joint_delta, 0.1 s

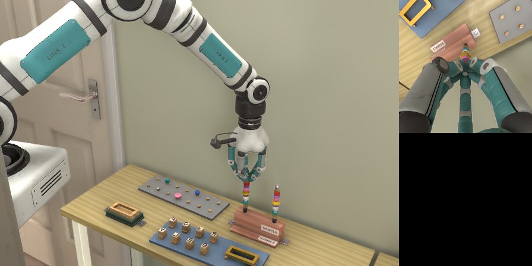R joints 46 49 85 0 46 -33, 485 -440 174, 0 0 -100, 98 -22 0, 9, tips 0 -12 146, 11 -4 147, 7 10 146, -8 10 147, -12 -4 146. Torso joints 814. Base. Camera -585 -613 832, 86 25 -44, 28 -96 0

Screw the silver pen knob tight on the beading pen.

R501499503504494767491t500505497i493503496m496495496r505493495l506501496 B500500500
